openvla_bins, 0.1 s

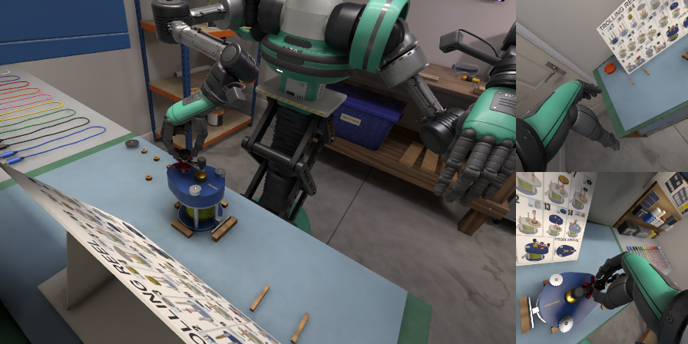R -162 -46 582, -16 78 60, -97 0 -25, 22, tips 15 28 124, 23 66 125, 6 64 125, -10 40 66, -21 39 60. L 308 0 425, -12 79 60, 56 -45 70, 96, tips 15 12 123, 21 -106 124, 4 -106 125, -13 -107 122, -28 -104 102. Base. Camera 525, 12 -79 -60

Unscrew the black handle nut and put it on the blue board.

128 128 129 129 124 125 43 128 130 128 128 127 128 128 127 128 128 128 128 128 128 128 128 128 128 128 128 128 255 128 128 128 128 128 128 128 128 128 128 128 128 128 128 128 128 128 128
